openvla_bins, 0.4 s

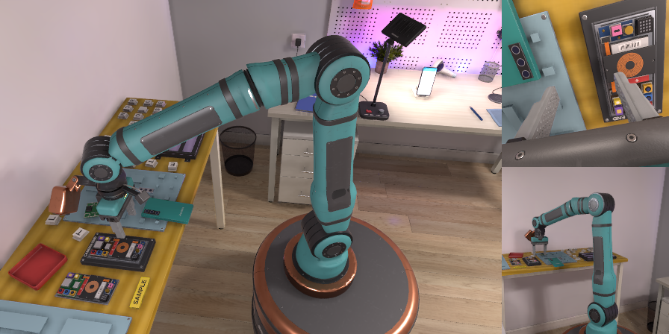R -332 147 952, 0 73 68, -14 67 -73, 66. Camera 809, 0 -74 -67

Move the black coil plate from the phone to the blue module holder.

128 152 114 128 128 128 152
